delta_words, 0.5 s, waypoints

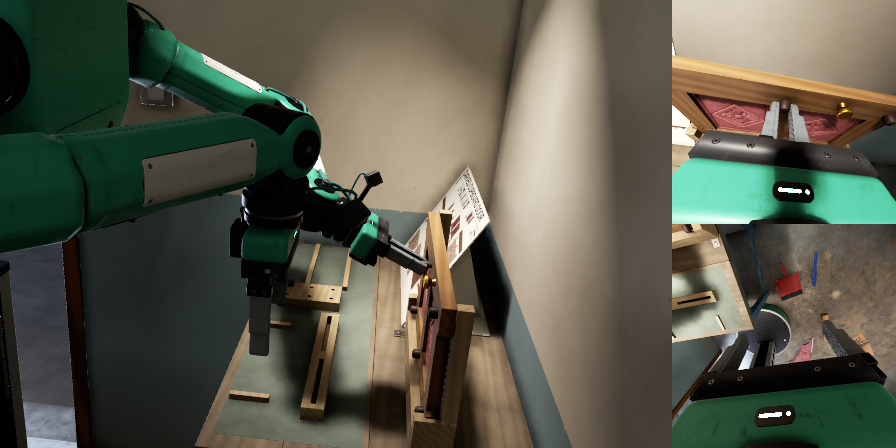R -49 381 687, 0 100 0, -8 0 -100, 110. L 177 465 1060, 90 43 -8, -9 0 -100, 15. Base. Camera 1519, 3 35 93, 100 -7 0

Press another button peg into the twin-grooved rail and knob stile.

R right 1 tipaway 0 L right 15 near 1 tipaway 0 close 15 B500500500
